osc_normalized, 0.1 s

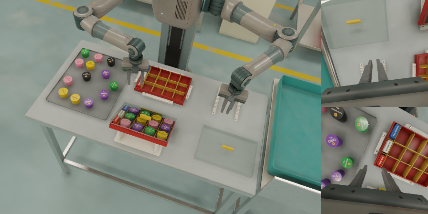R 583 -50 73, 0 0 -100, -29 96 0, 55. L 595 447 102, 0 0 -100, 2 -100 0, 17. Base. Camera 1521 318 1277, -57 -13 -81, -33 94 8

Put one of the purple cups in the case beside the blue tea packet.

[0.107, -0.086, 0.001, -0.010, 0.006, 0.230, 0.14, 0.000, 0.000, 0.000, 0.000, 0.000, 0.000, 0.74, 0.000, 0.000, 0.000]
